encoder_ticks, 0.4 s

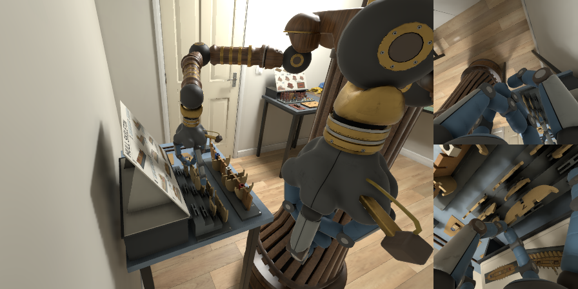R joints 39 90 -103 111 83 -84 69, 620 -142 165, 1 -10 -99, 100 7 0, 0, tips 0 -10 178, 132 0 167, 0 9 178, -128 0 172. L joints 73 93 -79 115 97 -99 -117, 581 412 356, -1 0 -100, 94 35 -1, 6, tips 0 18 169, -25 0 113, -1 -7 177, 15 0 151. Torso joints 385. Base. Camera 812 545 645, -36 -80 -49, -92 39 4
2487,3076,882,3315,2995,1096,2836,0,0,-10,178,132,0,167,0,9,178,-128,0,172,2878,3107,1150,3354,3157,922,717,6,0,18,169,-25,0,113,-1,-7,177,15,0,151,385,0,0,2048

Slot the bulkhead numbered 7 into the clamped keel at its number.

2513,3119,908,3385,3017,1093,2687,0,0,3,170,121,0,174,0,-12,165,-129,0,170,2877,3109,1152,3353,3159,920,717,6,0,18,167,-26,0,113,0,-8,177,18,0,149,382,0,0,2048
